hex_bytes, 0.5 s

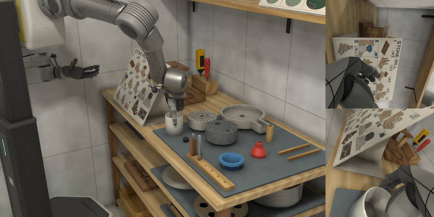R 29 643 1486, 0 100 0, 8 0 100, 71, tips 11 5 134, 25 92 136, 7 92 135, -11 43 72. L -390 485 1818, 70 -49 -52, -71 -53 -46, 104, tips 9 10 133, 25 -112 135, 6 -113 135, -11 -113 131. Base. Camera 1520, -1 37 93, 100 3 0

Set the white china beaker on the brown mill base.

8008008008008008007D580B8D67E77F97757F48017867EA8008017BE800800800800800800000800800800800800800800800800800800800800800800
